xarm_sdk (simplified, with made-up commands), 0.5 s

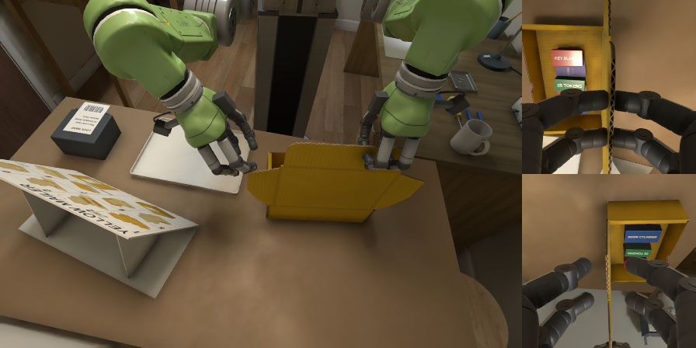R 612 -186 244, 4 53 -85, -100 5 -2, 30, tips 19 -23 147, 18 23 147, -18 23 146, -18 -23 147. L 624 50 260, 8 -1 -100, 100 -5 8, 0, tips 19 7 130, 18 -7 130, -18 -7 130, -18 8 130. Base. Camera 920 -183 642, -56 6 -82, 3 100 6
right.set_servo_cartesian([611.7, -185.7, 244.4, -178.9, 32.0, -92.3])
right.set_gripper_position(200)
right.move_thumb(18.6, -22.8, 146.8)
right.move_index(18.4, 22.9, 146.6)
right.move_middle(-18.4, 23.1, 146.5)
right.move_ring(-18.4, -23.0, 146.6)
left.set_servo_cartesian([623.9, 50.3, 260.1, 175.5, 0.2, 87.3])
left.set_gripper_position(0)
left.move_thumb(18.5, 7.4, 129.6)
left.move_index(18.4, -6.6, 130.2)
left.move_middle(-18.4, -6.6, 130.2)
left.move_ring(-18.4, 7.6, 130.3)
base.move(0.0, 0.0, 0.0)

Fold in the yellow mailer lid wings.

right.set_servo_cartesian([611.8, -185.0, 245.3, -178.9, 32.0, -92.3])
right.set_gripper_position(201)
right.move_thumb(18.5, -22.5, 147.1)
right.move_index(18.4, 22.6, 146.7)
right.move_middle(-18.4, 22.5, 146.8)
right.move_ring(-18.4, -23.3, 146.7)
left.set_servo_cartesian([611.7, 51.1, 257.1, 157.5, -0.3, 87.3])
left.set_gripper_position(4)
left.move_thumb(18.5, -1.5, 123.0)
left.move_index(18.4, 10.0, 118.7)
left.move_middle(-18.4, 10.5, 118.5)
left.move_ring(-18.4, -9.8, 118.7)
base.move(-0.1, 0.0, 0.0)
